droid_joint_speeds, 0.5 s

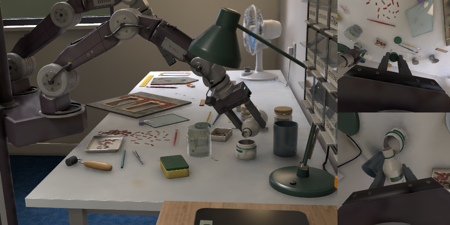R joints 48 48 77 27 23 82, 503 -607 75, 51 -29 -81, -33 80 -50, 54. L joints -50 43 40 -5 68 9, 455 -258 257, 37 -32 -87, 66 75 0, 29. Torso joints 513. Camera -511 -1544 501, 57 78 -26, 80 -60 -4

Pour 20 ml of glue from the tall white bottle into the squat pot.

[0.00, 0.00, 0.01, 0.00, 0.00, 0.00, 0.61, 0.00, 0.00, 0.00, 0.00, 0.00, 0.00, 0.83, 0.000]
